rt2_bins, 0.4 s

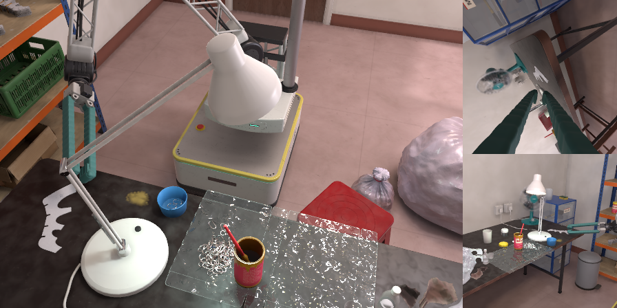R 860 -229 759, 85 50 -18, -45 50 -74, 18. Camera 1424 399 1578, -66 -21 -72, -30 95 0

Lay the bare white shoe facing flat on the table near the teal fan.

0 106 130 185 128 129 129 176
